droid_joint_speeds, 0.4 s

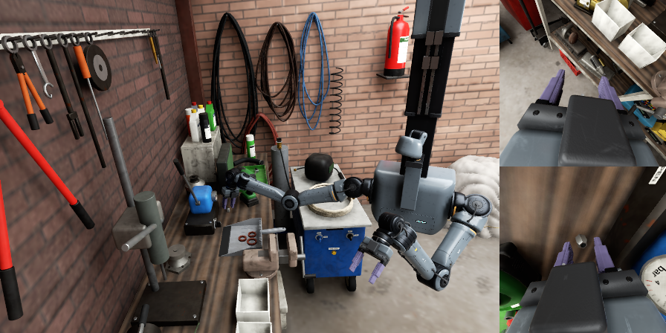R joints 27 63 66 47 9 -101 -149, 181 -943 41, 15 -19 -97, 85 -47 23, 42. L joints 47 -17 -30 103 -8 -101 23, 576 -94 203, 73 -29 -62, -37 -93 0, 66. Torso joints 231. Base. Camera 1442 36 1015, -77 -49 -42, -50 86 -8

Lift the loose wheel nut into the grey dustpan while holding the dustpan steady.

[-0.02, -0.01, 0.04, -0.08, -0.02, 0.10, 0.00, 0.55, 0.00, 0.00, 0.00, 0.00, 0.00, 0.00, 0.00, 0.30, 0.000, 0.000, 0.000, 0.000]
